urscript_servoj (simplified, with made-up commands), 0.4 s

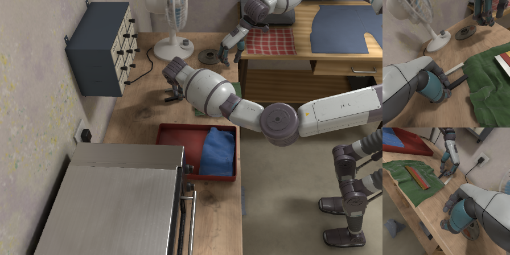R joints 80 73 -64 115 64 -50 20, 669 -337 876, 0 -1 -100, 91 42 -1, 24, tips 21 36 153, 30 80 155, 6 81 154. L joints 95 8 -67 53 82 -61 -37, 893 -130 840, 0 1 -100, -30 95 1, 8, tips 22 -45 153, 30 -74 154, 6 -73 155. Torso joints 435. Base. Camera 700 984 1855, 9 -67 -74, -100 -9 -4
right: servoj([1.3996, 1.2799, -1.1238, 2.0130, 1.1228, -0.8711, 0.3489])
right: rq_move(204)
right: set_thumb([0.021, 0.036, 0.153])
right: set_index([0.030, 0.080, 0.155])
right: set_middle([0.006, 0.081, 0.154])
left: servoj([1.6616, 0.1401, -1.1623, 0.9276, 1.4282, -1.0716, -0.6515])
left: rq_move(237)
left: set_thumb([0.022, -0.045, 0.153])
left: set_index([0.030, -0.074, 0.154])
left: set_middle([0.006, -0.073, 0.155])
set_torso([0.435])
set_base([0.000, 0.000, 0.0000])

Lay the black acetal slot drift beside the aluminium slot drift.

right: rq_move(203)
right: set_thumb([0.021, 0.036, 0.154])
right: set_index([0.030, 0.081, 0.155])
left: servoj([1.6672, 0.1433, -1.1598, 0.9369, 1.4272, -1.0788, -0.6427])
left: rq_move(255)
left: set_thumb([0.023, -0.062, 0.147])
left: set_index([0.029, -0.064, 0.150])
left: set_middle([0.006, -0.066, 0.152])
